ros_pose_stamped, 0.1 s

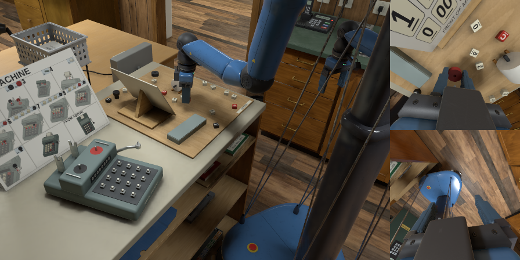R 210 -215 945, 0 0 -100, 0 -100 0, 94. L 445 302 901, 1 1 -100, 85 -52 0, 33. Base. Camera -570 818 1636, 69 -38 -62, -46 -89 3
right_pose: {position: {x: 0.2102, y: -0.2146, z: 0.9454}, orientation: {x: 1.000, y: 0.001, z: -0.001, w: 0.001}}
right_gripper: {position: 0.0940}
left_pose: {position: {x: 0.4448, y: 0.3021, z: 0.9012}, orientation: {x: -0.872, y: -0.490, z: -0.005, w: 0.001}}
left_gripper: {position: 0.0326}
base: {forward: 0.0000, left: 0.0000, turn_left: 0.000}

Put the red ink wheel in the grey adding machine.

right_pose: {position: {x: 0.2097, y: -0.2146, z: 0.9455}, orientation: {x: 1.000, y: 0.001, z: 0.000, w: 0.001}}
left_pose: {position: {x: 0.4004, y: 0.3292, z: 0.9279}, orientation: {x: -0.847, y: -0.531, z: -0.017, w: 0.007}}
left_gripper: {position: 0.0000}
base: {forward: 0.0000, left: -0.0001, turn_left: 0.000}
